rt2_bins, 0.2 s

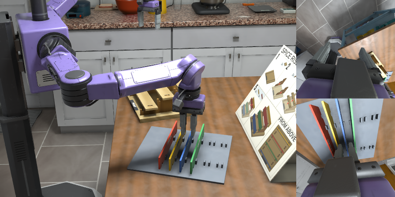R 409 -592 86, 0 0 -100, 79 -61 0, 21. L 584 192 241, 0 0 -100, 50 -87 0, 94. Base. Camera -86 -1545 689, 32 85 -41, 93 -36 -2

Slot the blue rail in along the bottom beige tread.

0 128 127 126 128 128 128 198 128 128 128 128 128 128 0 128 128 128
